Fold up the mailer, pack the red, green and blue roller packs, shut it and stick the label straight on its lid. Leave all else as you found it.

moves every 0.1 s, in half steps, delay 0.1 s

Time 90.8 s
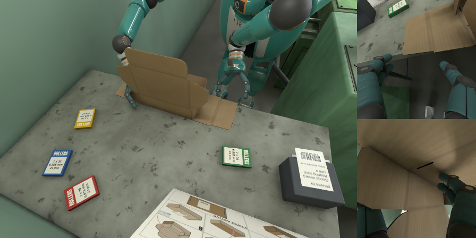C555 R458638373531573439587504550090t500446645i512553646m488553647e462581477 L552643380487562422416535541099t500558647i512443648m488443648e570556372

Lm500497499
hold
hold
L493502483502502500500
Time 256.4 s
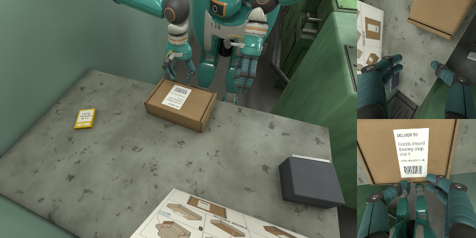C555 R498614376500600500410500544035t500475644i512526646m488527646e439547423 L546604354482588457507545589059t500539645i512463647m488463647e621518366

R502542500i500503501
R500534500m500501501
R500520500
hold
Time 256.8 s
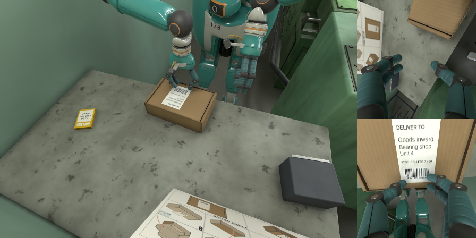C555 R499622376500600500410500543041t500471645i512529647m488529646e441553421 L546604354482588457507545589059t500539645i512463647m488463647e621518366

hold
hold
R500502500
R500508500
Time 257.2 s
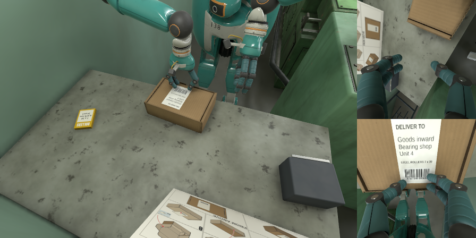C555 R499623376500600500410500543041t500470645i512529647m488529647e441553421 L546604354482588457507545589059t500539645i512463647m488463647e621518366

R500512500
R500514502
R500516500
R500514500t500499500
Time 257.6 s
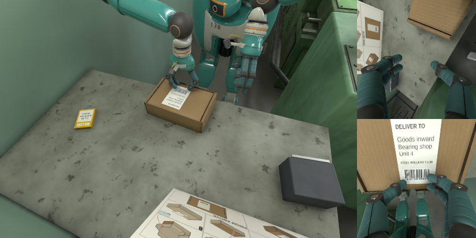C555 R499623376500600499410500543041t500471645i512529646m488529647e441554421 L546604354482588457507545589059t500539645i512463647m488463647e621518366

R498514494
R491512483
R485512469
R483512465t500499501i500500501
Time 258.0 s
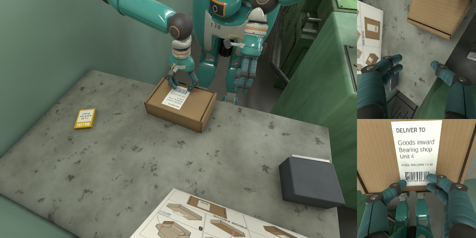C555 R498623374500600500410500543041t500470645i512529646m488529647e442554421 L546604354482588457507545589059t500539645i512463647m488463647e621518366

R481512465m500501500
R481512465t500498501
R481512465
R481512465i500502502
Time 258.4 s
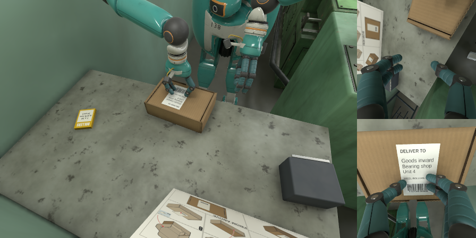C555 R495623367500600500410500543041t500470645i512527646m488529646e443554419 L546604354482588457507545589059t500539645i512463647m488463647e621518366

R481512465i500503502
R481512465
R481512467i500504502
R481514467i500505502
